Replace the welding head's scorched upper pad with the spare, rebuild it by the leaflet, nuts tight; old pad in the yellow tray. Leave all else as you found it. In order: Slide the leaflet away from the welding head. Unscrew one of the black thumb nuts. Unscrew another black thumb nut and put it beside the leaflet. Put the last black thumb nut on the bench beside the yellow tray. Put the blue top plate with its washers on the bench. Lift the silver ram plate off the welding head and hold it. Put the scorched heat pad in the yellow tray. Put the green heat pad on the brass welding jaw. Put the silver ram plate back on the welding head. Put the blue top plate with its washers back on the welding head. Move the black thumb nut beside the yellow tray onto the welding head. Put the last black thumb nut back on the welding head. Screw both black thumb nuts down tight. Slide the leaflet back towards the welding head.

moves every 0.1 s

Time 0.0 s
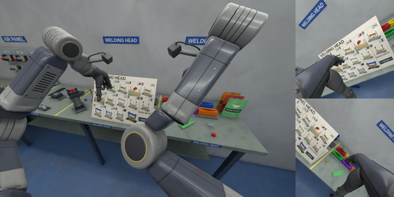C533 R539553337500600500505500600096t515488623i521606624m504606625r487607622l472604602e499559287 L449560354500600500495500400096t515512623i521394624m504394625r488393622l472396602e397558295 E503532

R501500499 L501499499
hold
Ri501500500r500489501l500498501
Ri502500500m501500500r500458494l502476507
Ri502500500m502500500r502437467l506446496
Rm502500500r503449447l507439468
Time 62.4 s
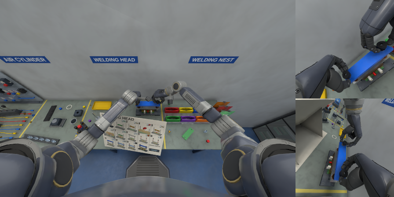C555 R521665356501600500409501542024t516528623i524566625m506568625r490540559l478539554e588612285 L482664356500600500481500402028t515475624i524431626m506432625r490460566l478461560e427626272 E500554

R499499500500546500500m500499499 L499500500500547500500
R499500500500546501500t499502501i500497500m500501500r500500507l501500506 L499500500500546500500t500496500i500505500m500504500
R500500500500547501500 L500500500500547499500
R501499500501545500500t500499500i500501500m500500501 L499499499499545499500m500504500
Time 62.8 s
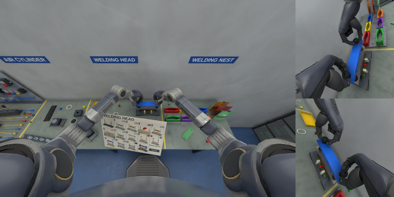C555 R520665356499600500458500591024t514528624i524564625m506569625r490540565l479539559e585621274 L481665356499600500422499437024t515473624i524435626m506434625r490460566l478461560e415618277 E500554

R501499499501516499500t501506498i500499499m500496499r500501500l500501500 L499498499500515499500t500499500m500501500
R501500499500479499500t502513497i499495499m500493498r500500497l500500497 L500499499500479499500t500493498i499505498m500503498r500500499l501500499
R502500499499459499500t501513497i499493499m500493498 L501499498500460500500t501487496i498509497m500506497r500500497l501499497
R502499499500454500500t500514496i499494499m500493498r500500497l501500497 L501498499500454500500t502489497i498508498m500506498
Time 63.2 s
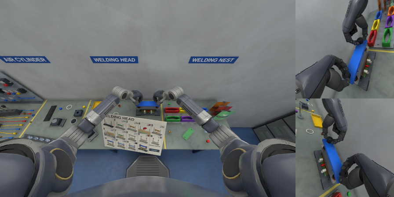C555 R520665355500600500432501573019t517530624i523563625m506567625r490540563l479539557e587619276 L481665356500600500445500417021t514471623i524435625m506434625r490460564l479461558e416620276 E500554

R502500500500454500500t499514496i499494498m500492498r500500497 L501498500500453500500t503489497i499508498m500507498r500500497l501500497
R501500500500453500500t499514496i499493498m500491497r500500497l501501498 L500498500500453500500t503487497i499509498r500500497l500500498e527512499
R501499501500452500500t499513496i499494498m500492497l500500498 L500498499500453500500t503487497
R501499501500449500500t499506498i500498499m500497499r500501500l500500499 L501498499500450501500t501494499i499504499m500503499r500499500
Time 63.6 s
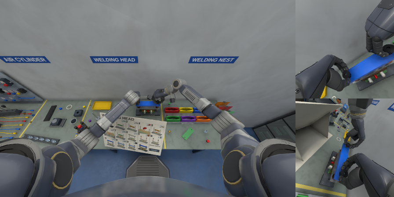C555 R521665356501600500401501511019t517530624i524563625m507566625r491540560l479540554e588609289 L481665356501600499513499401021t515471624i524435626m506435625r490460561l479460555e428626273 E500554

R500499501500448501500t499500500i500501500m500501500r500500502l500500501 L501498500500448501500t499501500i499500500m500499500r500500502l500500501e531493529
R499499500500478501500t500498500i500502500m500502500 L500498500501478501500t499502500i499498500m500498500
R499499500500522500500i500502500m500502500r500500501e514508485 L500499499500523501500t500502500i500498500m500498500
R499499498500545500500m500502500 L499499498500546500500
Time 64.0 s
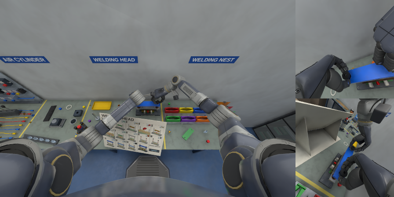C555 R521665355501600500400501504024t518528624i524566625m507568625r491540562l479540555e584605294 L481664356500600499520499402026t514474624i524433626m506433625r491460563l479460556e432625276 E500554

R498498497500549501500t499500500m499500500e515528461 L499498497500549500500e471499484
R499498498500548501500i499499500m500499500 L500499498500548500500t500499499
R499499500500547500500 L500500500500548500500t500499500i500498500r500500501l500500501
R499500500500546500500i500501500l500499501 L500501500500547499500e471479515
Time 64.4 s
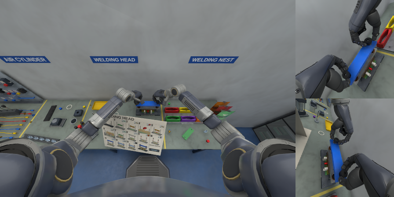C555 R520664356500600500428500569024t517527624i523566625m507568625r491540562l479540555e588616279 L482664356499600500450500413027t514474624i524432626m506432625r491460563l478460557e420623274 E500554

R500500500500546500500 L499500500500546499500
R500499500500546500500 L498499499500546500500
R500499499500546499500 L499499499500547500500r500500501l501500501
R501500498500547499500 L500499499499548499500t501501500m500499500
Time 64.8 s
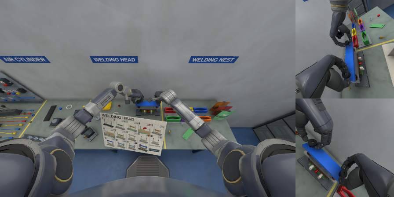C555 R520664356499600500480500598025t517527624i524567625m507568625r491540562l479539556e579625272 L481665356498600500409499458027t514473624i524431626m506432625r491460564l479460557e413612284 E500554

R501501499500549499500t498499500i500497500m500496500r499500504l500500504 L501498500499549499500t501500500i500502499m500501500r499500502l500500502
R501501499499552499500m500500501e468495526 L501498500500552499500t501494499i499505499m500503499
R501500498500537499500t499500500i500501500 L502498499500537499500t501488497i499507498m500506498r500499498l500500499
R501500498500496499500t500507499i499499500m499497499r500501500l500501500 L501499499501494500500t502483495i499509498m500508497r500500497l501500497
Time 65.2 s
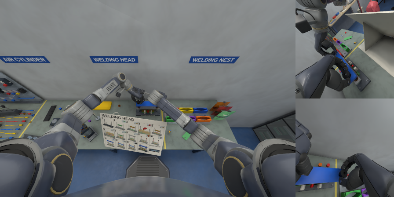C555 R520664355499600501546500589025t515527624i524565625m507568626r490540566l478539560e567625278 L482665356500600499403500524022t516471624i524434625m506434625r490460565l478460559e423603298 E500554

R501500497500461499500t501514497i499496499m499494497r500500497l501500497 L500499498501460501500t501485496r500500497
R501498496500449499500t501517495i499493498m500492496l501500497e530501481 L500498497501450500500r500500497l501500498
R501499498500449500500m500492497r500500497l501501497e532493492 L501499498500449500500r500500497l500500498e491528462
R501499500500450500500t499513496i499492498m500490496r500500497l501501497 L501499499500450500500m499507498l500500498
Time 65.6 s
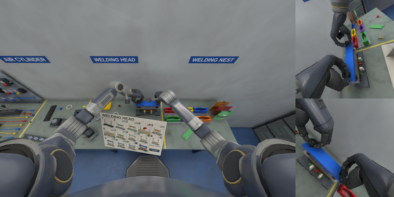C555 R520665355500600500473500596020t517531623i523565625m506567625r490540562l479540556e578625272 L481665356499600499413499450020t514470624i524434625m506434625r490460561l479460555e415614284 E500554

R501498500500451500500 L501498499501452500500r500500497l500500498
R501498500500451500500m500491497r500500497l500500498 L501497499501452500500
R501497500500451501500r500501497l500500498 L501497500501452500500t503486496r500499498l500499498
R501497500500452501500 L501496500501452500500
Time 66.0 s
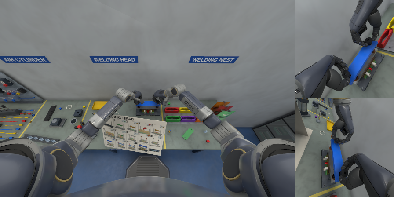C555 R521664355501600499416501554019t516530624i523564625m506566625r490541559l479540553e588616279 L481664356500600499468499405020t515470624i524435625m506435625r490460558l478460553e421624273 E500554

R501497500500452501500i499495499r500501498l500501498 L501496500501452500500t503484496i498509498m500508498r500499498l500499498
R500497500500451501500 L500496500501451500500e528502514
R500497500500448501500 L500496500501448501500e529494526
R499497500501452501500i499494498r500501499l500501499 L500496500501452501500t502484495r499498499l500499499e529491529
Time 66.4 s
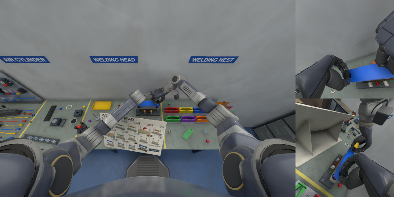C555 R521664355501600500402501482020t516531624i523564625m506566625r490541557l478541552e583605295 L481664356501600499541499409020t515470624i523435625m506435626r490459556l478459551e433626277 E500554

R498496500501472501500 L500496500501472501500t502485495m500507497
R498497499500491501500 Lt501486496i499507498m500506497
R498497499r499501499 Lt501487496
Lt501485496i499508498
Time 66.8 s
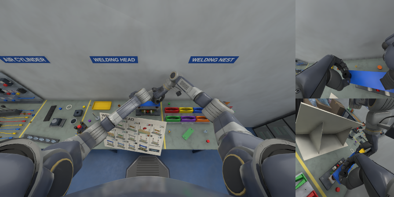C555 R521664355500600500406500466019t516530624i523563625m506566625r490542556l478542551e578601300 L481663356500600500555500417020t515471624i523435625m506436625r490457556l478458551e437624281 E500554

R498497499 L499499499t502483495
R499494499 L499495499
R499490498 L499489499m500507498
R499486498 L499484499t501484495i499509497
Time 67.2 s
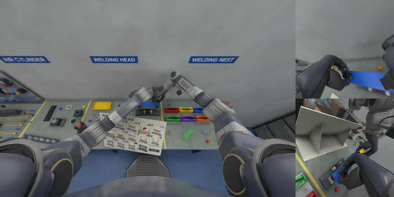C555 R520661355500600500406500466019t516530624i523563625m506566625r489543556l478542551e579601300 L481660356500600500555500416020t515470624i524435626m506435625r490457556l478458551e437624281 E500554

R500485497 L498482499500501500500
R500486495500501500500 L493482500500503500500
R499491492500503500500 L485485501500505500500
R499503487500505500500 L475495503500509500500
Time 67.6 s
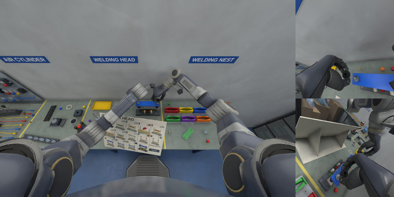C555 R520656353500600500405500469019t516530624i523563625m506566625r489543556l478542551e581601299 L477653357500600500550500413020t515470624i524435625m506435625r490457556l478458551e435623282 E500554

R498516482500506500500e509512485 L466507504500514500500
R497527476500508500500 L458514505500517500500e475508472
R497535472500509500500 L453517506500518500500e477507471
R496539470500510500500 L452518507500519500500e481505473
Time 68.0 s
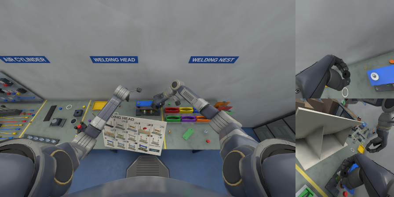C555 R520670343500600500402500482019t516530624i523563625m506566625r489543556l478542551e586610289 L458660360500600499526499403020t515470624i524435625m506435625r490457556l478458551e426627270 E500554

R497540469500510500500 L452518507500519500500e483502477
R497540469500510500500 L452518507501519500500e482498484
R497540471500510500500 L453519507501519500500e480494490
R497541478500508500500 L453520507500519501500e478491497
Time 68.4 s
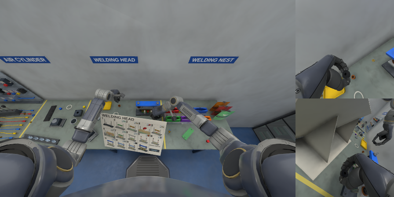C555 R518686332500600500400500495019t516530624i523563625m506566625r489543556l478542551e586621274 L440668363500600500500500400020t515470624i524435625m506435625r490457556l478458551e418626262 E500554

R498539485500505500500 L455524507500518501500e479489502
R500533492 L461532506500516500500e484489506
R501525497 L470539504501512500500e490491509
R501517499 L481545502501508500500
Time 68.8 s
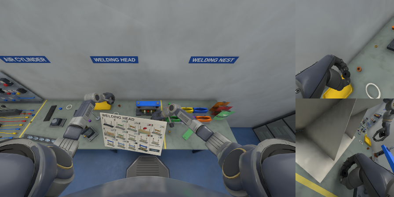C555 R518702328500600500400500500019t516530624i523563625m506566625r489543556l478542551e583625269 L422685366500600500476500403020t515470624i524435625m506435625r490457556l478458551e411622264 E500554

R501512499 L491546500
R501507499 L498539499
R500503499 L501531499
L501522499
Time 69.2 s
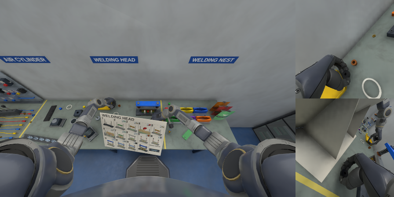C555 R518705328500600500400500500019t516530624i523563625m506566625r489543556l478542551e581625270 L420701366500600500474500403020t515470624i524435625m506435625r490457556l478458551e414622269 E500554

L500514499
L501508499500501500500
Rt500510497i500497499m500495498 L501504499t500489497i499506499m500505498
Rt500502500i500499500m500499500 Lt500498500i500501500m500501500
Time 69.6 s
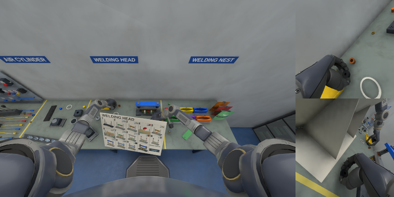C555 R518705328500600500400500500020t516530624i524563625m506567625r489543556l478542551e581625270 L420705367500600500473500404020t515470624i524435626m506435625r490457556l478458551e415621272 E500554

Rt500499500i500501500m500501500 Lt500501500i500499500m500499500
Rt500497500i500502500m500502500 Lt500502500i500498500m500497500
Rt500497500i500504500m500503500 Lt500503500i500496500m500496500
Rt500496500i500504500m500504500 Lt500505500i500495500m500495500r500500501l500500501
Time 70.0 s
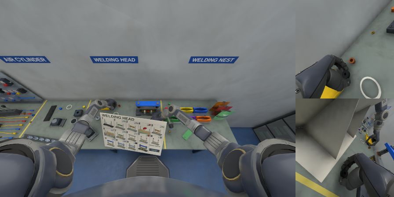C555 R518705328500600500400500500025t516527624i524566625m506569625r489543556l478542551e581625270 L420705367500600500473500404025t515473624i524433626m506432625r490457556l478458551e415621272 E500554

Rt500496500m500502500r500499502l500499501 Lt500506500i500495500r500500503l500502504
Ri500503500m500501500r500500504l501498503 Lt500505500r500501504l500501503
Rr500499503l501498506 Lt500504500m501499500r500502507l501501504
Rt500499500r500499506l500500504 Lt500501500r500501504l501500502
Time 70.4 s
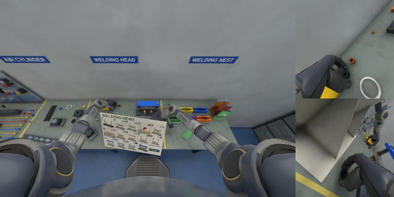C555 R518705328500600500400500500032t516523624i524570625m506571625r490542560l478540555e581625270 L420705367500600500473500404036t515479624i524428626m506429625r490459562l478460555e415622272 E500554

R501497499i500501501l500500502 L501497498t500499500r500499503l501502504
R501491499r500500503l500500502 L501491498r500500502
R501485499t500493500i500507500m500506500r500500502 L500484499t500505500i500495500m500494500r500500502l501501503
R503480499t500488501i500511500m500511500r500500502 L501474498t500509500i500492500m500491500
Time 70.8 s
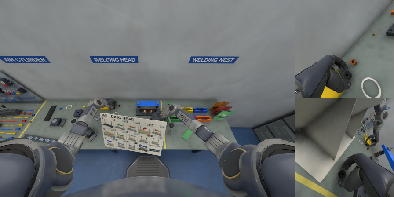C555 R518700328500600500400500500039t515520624i524574625m506574625r490541564l478540558e582625269 L420700366500600500473500404040t515480625i524425626m507426625r490459565l479461559e414622270 E500554

R506474499l501500501 L504466496500499500500t500508500r500501501
R509464498t500494500l501500501e515494496 L509458493500496500500r500501501l500500501e492502482
R513455498r500499501e519492497 L514452489500494500500
R515450499l500499501e519490498 L516449487500494500500
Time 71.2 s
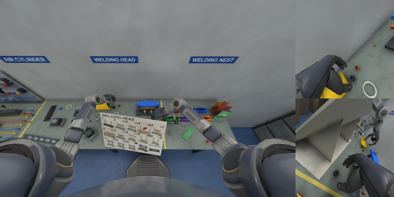C555 R523683328500600500400500500055t515512624i524582626m506582625r490540566l479540559e589623267 L424681363500600500480500402052t515486624i524420626m507420625r490460566l479461560e412623261 E500554

R514449500500502500500e517489500 L517449487500494500500
R512452502500504500500 L517450487500494500500
R508459504499507500500 L517450487499493500500
R501471506499512500500l501500500 L517450487499493500500
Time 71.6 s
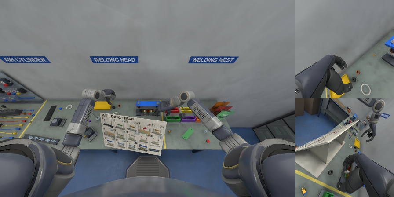C555 R527664329500600500400500509055t515512624i524582626m506582625r490540566l478539559e595619267 L431659358500600500490500400052t515487624i524420626m507420625r490460566l479461560e413625257 E500554

R495483508500515500500 L517451488500494500500
R491493510500517500500 L516454489500495499500e493493512
R489498510500518500500 L513461490499495499500
R488500510500519500500 L509473492499496500500
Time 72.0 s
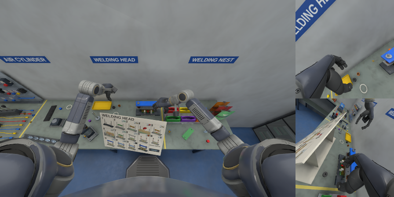C555 R523661334500600500406500535055t515512624i524582626m506582625r490540566l479539559e593620266 L437640353500600500499500400052t515487624i524420626m507420625r490460566l479461560e411623261 E500554

R488501511500519500500 L506484495
R488501511501519500500 L503493498
R488501511501519500500e491505502
R488501510500518500500
